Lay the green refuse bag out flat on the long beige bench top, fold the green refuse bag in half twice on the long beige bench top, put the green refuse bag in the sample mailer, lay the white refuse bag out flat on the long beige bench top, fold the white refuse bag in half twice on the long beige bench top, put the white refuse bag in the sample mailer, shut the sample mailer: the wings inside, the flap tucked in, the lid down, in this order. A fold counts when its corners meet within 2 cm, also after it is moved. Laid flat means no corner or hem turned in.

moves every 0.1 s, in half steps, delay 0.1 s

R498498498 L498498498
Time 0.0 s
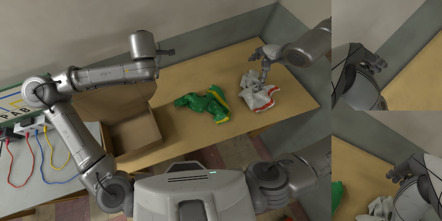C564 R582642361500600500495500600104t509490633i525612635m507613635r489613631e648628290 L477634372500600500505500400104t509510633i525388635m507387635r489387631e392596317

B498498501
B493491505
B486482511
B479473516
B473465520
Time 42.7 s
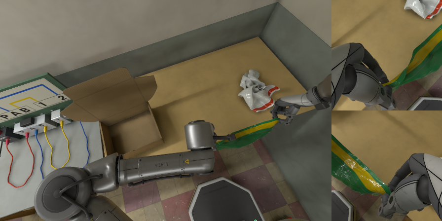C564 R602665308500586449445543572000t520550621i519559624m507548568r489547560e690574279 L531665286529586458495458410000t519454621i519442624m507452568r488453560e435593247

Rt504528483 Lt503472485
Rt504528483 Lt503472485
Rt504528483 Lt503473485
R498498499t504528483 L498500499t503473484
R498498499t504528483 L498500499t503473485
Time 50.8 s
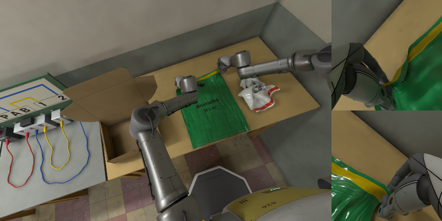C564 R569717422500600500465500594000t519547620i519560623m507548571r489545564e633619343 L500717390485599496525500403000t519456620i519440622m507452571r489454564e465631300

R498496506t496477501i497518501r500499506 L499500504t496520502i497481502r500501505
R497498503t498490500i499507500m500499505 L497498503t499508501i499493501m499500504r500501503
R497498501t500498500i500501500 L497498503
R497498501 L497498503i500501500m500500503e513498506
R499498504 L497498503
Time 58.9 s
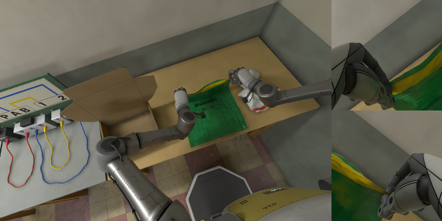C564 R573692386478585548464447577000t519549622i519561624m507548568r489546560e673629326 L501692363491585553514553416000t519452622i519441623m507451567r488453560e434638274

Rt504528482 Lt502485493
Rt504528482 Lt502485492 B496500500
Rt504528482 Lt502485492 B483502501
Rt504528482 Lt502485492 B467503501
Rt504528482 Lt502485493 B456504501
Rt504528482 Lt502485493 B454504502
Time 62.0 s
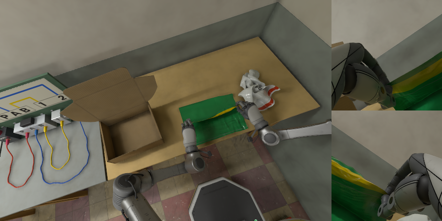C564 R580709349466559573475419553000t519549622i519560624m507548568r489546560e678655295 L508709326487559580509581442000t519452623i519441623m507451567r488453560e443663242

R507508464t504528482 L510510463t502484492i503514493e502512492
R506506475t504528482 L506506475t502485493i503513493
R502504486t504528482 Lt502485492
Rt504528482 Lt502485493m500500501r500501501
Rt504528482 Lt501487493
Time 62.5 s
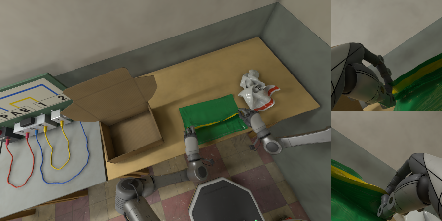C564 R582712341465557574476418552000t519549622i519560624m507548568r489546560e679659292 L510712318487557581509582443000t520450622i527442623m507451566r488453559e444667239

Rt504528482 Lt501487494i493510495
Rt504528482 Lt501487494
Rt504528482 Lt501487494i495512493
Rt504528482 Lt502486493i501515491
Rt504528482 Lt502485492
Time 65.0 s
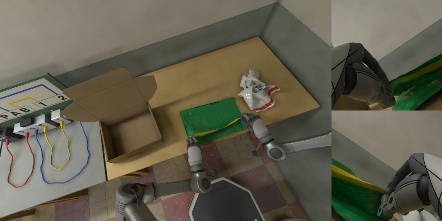C564 R583712333465558573475419553000t519549622i519560624m507548568r489546560e681660290 L512712306487558580510581443000t519451622i519440624m507451567r489454560e443670234

R503498522t504528482 L511498493t502485493
R505498531t504528482 L516498490t502485493
R505498531499500497500t504528482 L514500490t502485493
R503498524t504528482e496486511 L511500493t502485493
R501498515500500500500t504528482 L506498494t502485493
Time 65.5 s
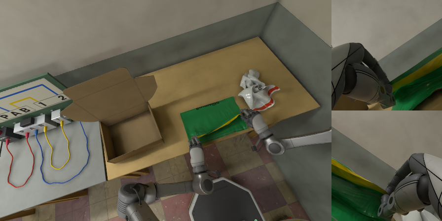C564 R584712339465558573475419553000t519549622i519560624m507548568r489546560e681657291 L515711304487558580510581443000t519451622i519440624m507451567r489454560e444672235

Rt504528482 Lt502485493
Rt504528482 Lt502485492
Rt504528482 Lt502484491i503517490
R501498498t504528482 Lt502485493i503515492
R500498494t504528482 L497500497t502485493
R497498484t504528482 L493500496t501485493
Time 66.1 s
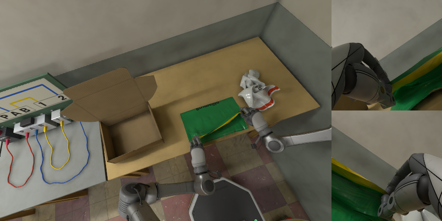C564 R584712342465559573475419553000t519548622i519560624m507548568r489546560e681656292 L516711304487558580509581443000t519451622i520440624m507451567r489454560e445672235

R494498473t504528482 L487498494t502483491i503517490
R492498466t504528482 L484498491t502485492i503515491
R492498466t504528482 L484498491t502485492
R493498470t504528482 L487498494t502485493e490488499
R495498482t504528482 L491498495t502485493
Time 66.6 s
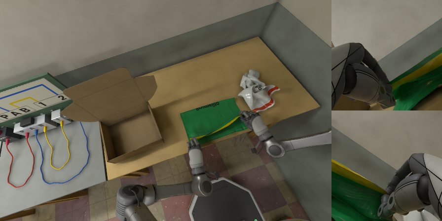C564 R582712336465559573475419553000t519549622i519560624m507548568r489546560e681659290 L513712303487558580510581443000t519451622i519440624m507451567r489454560e443671233

Rt504528482 Lt502485493
Rt504528482 L499498497498500499500t502485493
R499498497t504528482 L501498498t502485493
Rt504528482 Lt502485493
Rt504528482 Lt502485493
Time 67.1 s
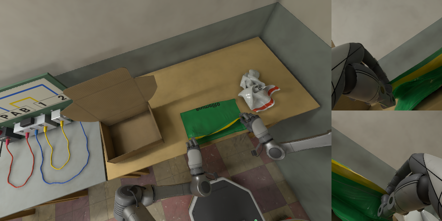C564 R582712334465559573475419553000t519549622i519560624m507548568r489546560e681660290 L512712302487559580510581442000t519451622i519440624m507451567r489454560e442670233

Rt504528482 Lt502485493
R498488499498500499500t504528482 L499486504498500499500t502485493
R497470503495500496500t504528482e503476511 L496464513494500500500t502485493
R496450507489500494500t504528482e507458517 L490440524488500498500t502485493
R494434511485500493500t504528482e514446517 L489418534484500497500t502485493e472434523
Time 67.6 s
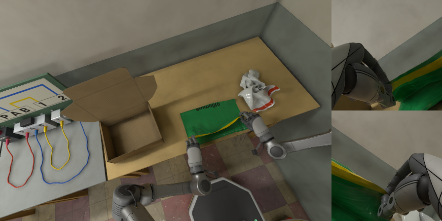C564 R581708334466561571474421555000t519549622i519560624m507548568r489546560e681658291 L511707304487562578510579439000t519451622i519440624m507451567r489454560e441668233

R494422513483500493500t504528482e514438517 L487404540482500496500t502485493e471422526
R494418513483500493500t504528482e513432519 L487398542482500496500t502485493e473414527
R494414513482500490500t504528482e511428518 L486396538480500498500t502485493e476412524
R493406515480500490500t504528483e507420517 L490394532478500497500t502484492i503517490e477410520
R493398517480500490500t504528483e505410516 L492392525478500497500t502481490i504519488e483404520
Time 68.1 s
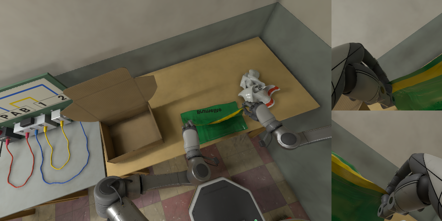C564 R580688338472575560468434568000t519549621i519560624m507548568r489546560e685641295 L508682315489575565512566426000t519451622i519440624m507451567r489454560e434647240

R493394517478500489500t504528483e501400515 L494392519476500497500t502482491i503518489e486392519
R493390517476500488500t504528483e499396510 L493392517476500497500t502481490i503519488e489386513
R493390517476500490500t504528483e496394505 L493392517474500496500t503478488i505522486e494432505
R493400521478502491500t504528483e491404503 L493402521476500497500t503475485i505525483e495398503
R490420524480502490500t504528483e486420504 L490420524478500495500t504472483i506527481e501388504
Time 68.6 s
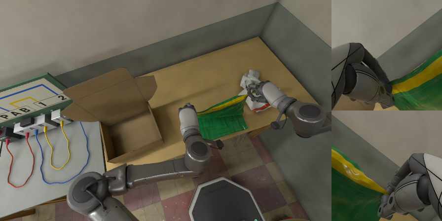C564 R578660343479588543462452579000t519549621i519561624m507548568r489546560e686614298 L507655320493588546514547413000t519451622i519440624m507451567r489454560e430623243

R489456536486500491500t504528483e480452510 L487454536484498497500t503475486i505524484e503430503
R484502551491500495500t504528483e474492521 L484502550490500499500t503476487i505523485e506490508
R479538565t504528483e468524530 L480540563t503475485i505524483e508524515
R478562571t504528483e464542533 L476562570t504473483i506527481e509542518
R478572571502500501500t504528483 L476574570t504470480i507529478
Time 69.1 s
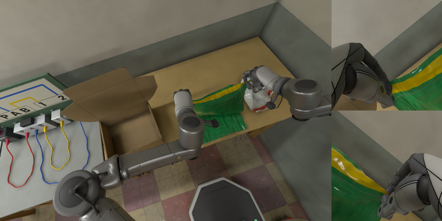C564 R575656353484593534460463584000t519549621i519561624m507548568r489546560e681605302 L503650331494593537514538408000t520450622i519440624m507451567r489454560e432609245

R478576569505500504500t504528483 L476576568506500500500t504470481
R481576567509500505500t504528483 L479576567510500501500t504470481
R481578565513500506500t504528483e464576522 L479580565512500502500t504470480e518570516
R483578562515500507500t504528483 L479580560514500502500t504470480e520572515
R483578553515500507500t504528483 L481578553518500502500t504470481e522576511
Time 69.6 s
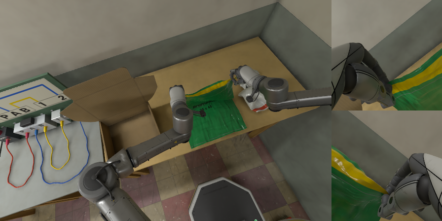C564 R569677375481590539462456581000t519549621i519561624m507548568r489546560e672621308 L497672352493590542514543411000t520450622i519440624m507451567r489454560e435624250

R492570525518500508500t504528483 L491570522522500503500t504470481
R505558485522500511500t504528483 L503558484524500503500t504470481
R518548445525500512500t504528483 L516550444528500505500t504470481
R526540418529500513500t504528483e533582454 L527544416532500506500t504470481e496582455
R526540412529500513500t504528483e532574451 L528548404530500505500t504470481e498580453
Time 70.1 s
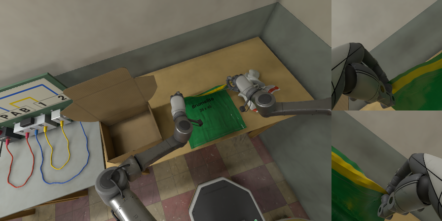C564 R569693374475580555466440572000t519549621i519561624m507548568r489546560e671642305 L497687351490580560513560421000t520450622i519440624m507451567r489454560e437643247

R523544419525500512500t504528482e525568453 L530560407527500502500t504470481e504580453
R520550429522500511500t504528482e518564457 L528568412524500503500t504470481e510580455
R519552433520500510500t504528482e513558460 L527570416524500503500t504470481e516574457
R519550435518500510500t504528483e510552463 L525566420520502502500t504470481e517566459
R519542439515500507500t504528483 L524558424516502503500t504470481e516556463
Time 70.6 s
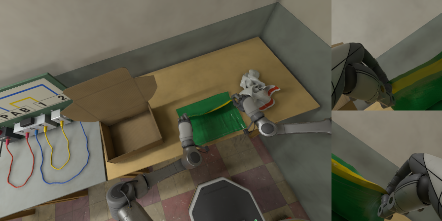C564 R574704356468564570473423558000t519549621i519560624m507548568r489546560e678658294 L504702329488564576510577437000t520450622i519440624m507451567r489454560e438663235

R516534442511498506500t504528483 L521546433512500502500t504470481e513544471
R514526448507498504500t504528482 L518532443t504470481
R511518457t504528482 L512520456504500501500t504470481
R508512467502500501500t504528482 L509514465t503475485i505525483
R507506479t504528482 L507508479t502480489i504520487m500500498r500499498
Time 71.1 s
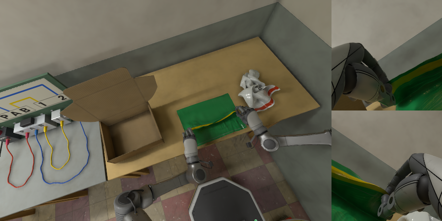C564 R578711343465557574475418552000t519549621i519561624m507548568r489546560e680666286 L508711315487557581509582443000t520450622i519440624m507451567r489454560e441674227

Rt504528482 L503502490t502486493i503515492
R501500496t504528482 Lt502486493m500500499r500499500
Rt504528482 Lt502485493m500500501r500500501
R499498497t504528482 L501498498t502485493
Rt504528482 Lt502485492
Rt504528482 Lt502485492m500500501
Rt504528482 L501500498t502485492
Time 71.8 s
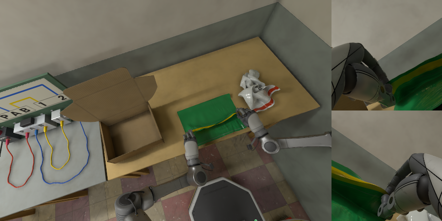C564 R579712341465557574476418552000t519549621i519561624m507548568r489546560e681667285 L509712313487557581509582443000t519451622i519440624m507451567r489453560e442675225

Rt504528482 Lt502485492
Rt504528482 Lt502485492
Rt504528482 L501498498t502485492
Rt504528482 Lt502485492
R501498496t504528482 L501498496t502485492
R502498492t504528482 L503498490t502485492
R504500487t504528482 L505500483t502485492
R507500479t504528482 L508502475498500499500t502485492e501504496
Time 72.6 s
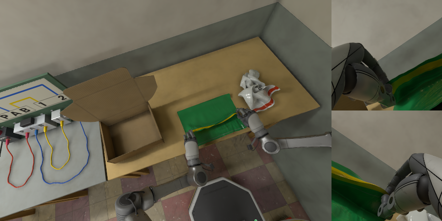C564 R579712341465557574475418552000t519549621i519561624m507548568r489546560e681667284 L509712312487557581509582443000t519451622i519440624m507451567r489453560e442676225

R508500475t504527483i507471479 L510502469t502485492e501504496
R509498478t501516490i504480487m500500503r500499503 L508502473498500499500t502485492
R505498483498500499500t499496498i501498496m499499506r500497507 L507502479t502485492
R504498489t497483501i499510500m499501508r501497508 L504500489t502485492
R503496490498500499500t497482502i498512501m500499505r500498507 Lt502485492
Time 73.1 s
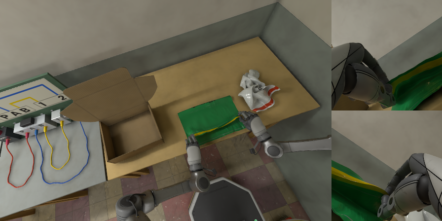C564 R581712336465558574475418552000t519547620i520560623m507548571r489545563e683667282 L511713306487559580509581442000t519451622i519440624m507451567r489453560e442677223

R502494492m500500502r500500505 Lt502485492
R500494494498500499500t499495500i499503500m500500502 Lt502485492
R500496494m500500504 Lt502485492
R502496494499500497500t500501500 Lt502485492
R502496494499500497500 Lt502485492
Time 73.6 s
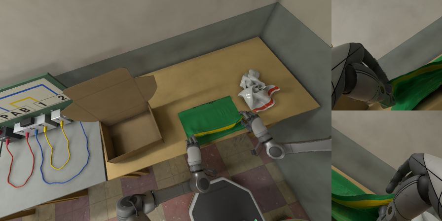C564 R581711334465559573475419554014t516530622i518572624m507547578r489543571e684667282 L512713306487559580509581442000t519451622i519440624m507451567r489453560e442677223

R501496492496500499500 Lt502485492
R501496490e501494504 Lt502485492
R504496489498500499500 Lt502485492
R506498481496500499500 Lt502485492
R507500471 Lt502485492
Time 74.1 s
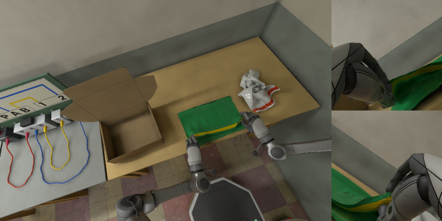C564 R582711332466561571474421555013t516530622i518572624m507547580r489543571e685665282 L512713306487559580509581442000t519451622i519440624m507451567r489453560e442678223

R510502461497500497500 Lt502485492
R513502458495500496500 Lt502485492
R514502456495500496500e512498487 Lt502485492
R512504456494500498500e510498488 Lt502485492
R511502459494500498500e510498488 Lt502485492
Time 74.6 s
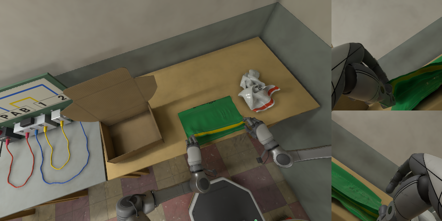C564 R585712323468565569472424559013t516530622i518572624m507547580r489543571e689665278 L512713306487559580509581442000t519451622i519440624m507451567r489453560e442678223

R511496466493498496500 Lt502485492
R507480477489492494500 Lt502485492
R500466494484486491500t500498500i500502500 Lt502485492
R489456513481480488500t500496500i500503500 Lt502485492
R478454524480476485500 Lt502485492
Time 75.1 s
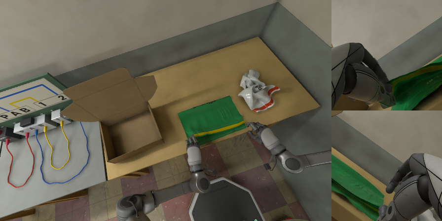C564 R587709316468573561465431564014t516530622i518572624m507547580r489543571e693659277 L512713306487559580509581442000t519451622i519440624m507451567r489453560e442677223

R467464531482472484500 Lt502485492
R458476533484470484500e484434550 Lt502485492
R453484535486468485500 Lt502485492
R450486539486468483500 Lt502485492
R448488538486468483500 Lt502485492
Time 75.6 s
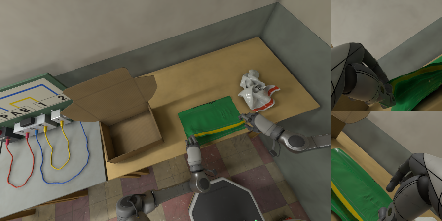C564 R579702323467585541443447563018t516527622i518575624m507547580r489543571e692641288 L512713306487559580509581442000t519451622i519440624m507451567r489453560e442678223

R449488536486468485500 Lt502485492
R449488536486468485500 Lt502485492
R446486537486468483500 Lt502485492
R444490537488468484500 Lt502485492
R438492537490468484500 Lt502485492
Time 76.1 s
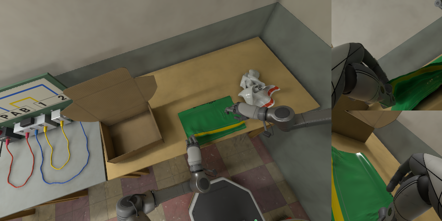C564 R564700333472594518417467545018t516527622i518575624m507547580r489543571e679627303 L512713306487559580509581442000t519451622i519440624m507451567r489453560e442678223

R431496539493468483500 Lt502485492
R423500538497468484500 Lt502485492
R418504539499466485500 Lt502485492
R416506539499466485500 Lt502485492
R414506540499466483500 Lt502485492
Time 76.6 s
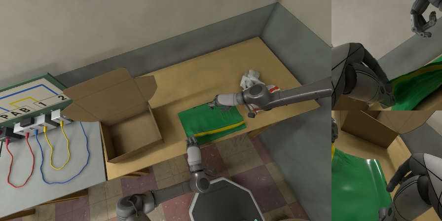C564 R546701343482598505404482519018t516527622i518575624m507547580r489543571e651611318 L512713306487559580509581442000t519451622i519440624m507451567r489453560e442678223

R415506538501466484500e354486519 Lt502485492
R417506537500466485500e359508508 Lt502485492
R424508535500468487500e362520498 Lt502485492
R437504528499474489500e381526492 Lt502485492
R454500519501482492500e415528490 Lt502485492
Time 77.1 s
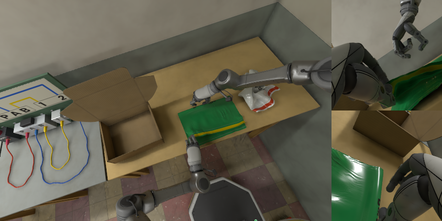C564 R524704354495600500401495488018t516527622i518575624m507547580r489543571e613608322 L511713306487559580509581442000t519451622i519440624m507451567r489453560e442678223

R478500510501490496500 L503498497t502485492
Lt502485492
Lt502485492
Lt502485492
Lt502485492
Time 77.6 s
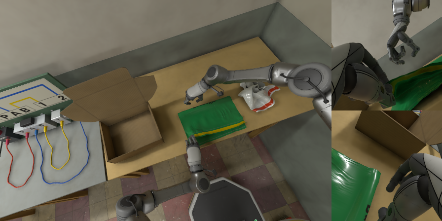C564 R518704357499600500402499479018t516527622i518575624m507547580r489543571e602611320 L512713306487559580509581442000t519451622i519440624m507451567r489453560e442677223

Lt502485492
Lt502485492
R505498497 Lt502485492
Lt502485492
Lt502485492
Lt502485492
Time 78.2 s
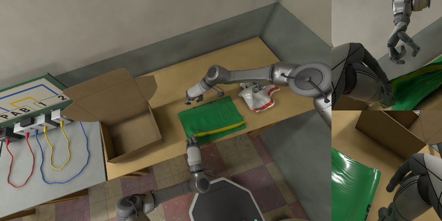C564 R518704357499600500402499479018t516527622i518575624m507547580r489543571e603611320 L512713306487559580509581442000t519451622i519440624m507451567r489453560e442677223

Lt502485492
L502498494t502485492
L504500489t502485492
L505500483502500501500t502485492
L507500477t502485492
L507500477502500501500t502485492
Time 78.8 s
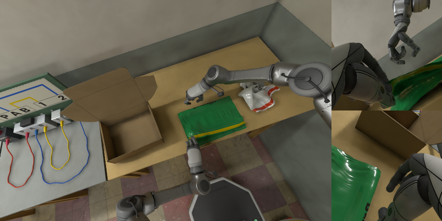C564 R518704357499600500402499479018t516527622i518575624m507547580r489543571e603611320 L512713303487558580509581443000t519451622i519440624m507451567r489453560e442678222

L508500482t502485492
L506500489t502485492
Lt502485492
Lt502485492
Lt502485492
Lt502485492
R515500492 L501500496t502485492
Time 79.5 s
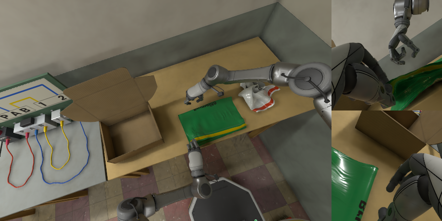C564 R518704357499600500402499479018t516527622i518575624m507547580r489543571e603611320 L513713300487558581509582443000t519451622i519440624m507451567r489453560e443680220

R537502482 L502500492t502485492
R562502469 L505500491t501489494i502512493m500501501r500501502
R584502460 L507500492t499502498i501502497m500501506r501503506
R597504453 Lt497515500i499492499m500502510r500501507
R602504450 L503498497498500499500t497518500i499489500m500501506r500502508
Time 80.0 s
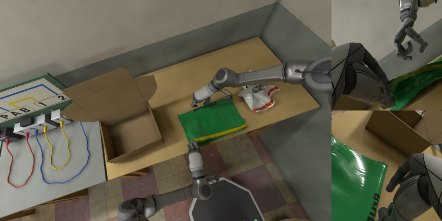C564 R529705351499600500402499479018t516527622i518575624m507547580r489543571e616607322 L513714299487558581509582443000t519452622i519440624m507452569r489454562e443680219

R602506450 L501496498t497516501i498489501e498494508
R601506452 Lt499507500i499495500m500500502r500501504
R599506452 L501498496498500499500i500499500m499500505
R600506450 Lt500502500
R600508450 L501498496t500501500
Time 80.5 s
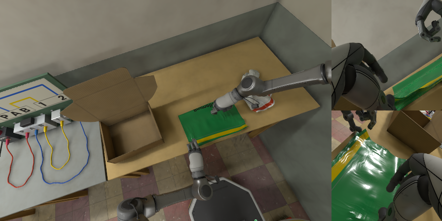C564 R556706339498600501402499479018t516527622i518575624m507547580r489543571e642602319 L514714299488559580510581442013t516470622i518428623m507453578r489456571e442680220

R601508452 L501498496498500499500
R591510451 L503498490t500499500
R577516449 L505500483496500501500
R553522452 L507504473496500501500
R530528457 L509508465496500499500t500501500i499500500
